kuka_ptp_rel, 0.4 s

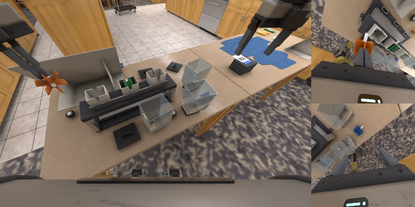R joints 127 55 -116 89 -70 95 29, 460 -330 1111, 0 0 -100, 2 -100 0, 92. L joints 124 75 -100 114 -59 103 94, 331 295 1120, -10 -20 -97, 76 -65 6, 2. Torso joints 428. Base. Head 0 54. Camera 113 0 1291, 58 0 -81, 0 -100 0

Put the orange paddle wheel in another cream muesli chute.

R: PTP_REL {A1 -0.01, A2 0.07, A3 -0.02, A4 0.15, A5 -0.04, A6 -0.07, A7 0.07}
L: PTP_REL {A1 -1.55, A2 0.37, A3 -2.03, A4 2.54, A5 -4.13, A6 -13.19, A7 -12.71}
L: GRIP(0.0)
